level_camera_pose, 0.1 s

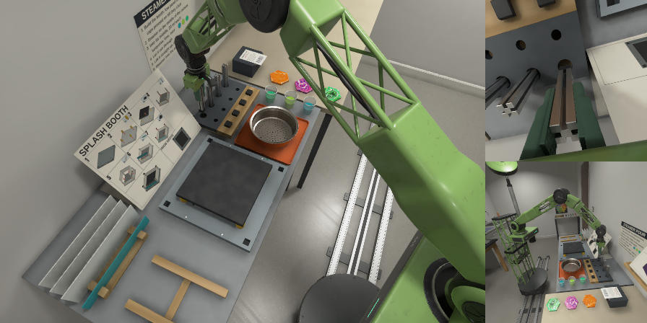R -155 809 810, 0 100 0, -44 0 -90, 19. Base. Camera 938, 1 84 54, 100 -2 0
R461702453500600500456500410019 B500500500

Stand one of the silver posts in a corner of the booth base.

R459694443500600500456500410000
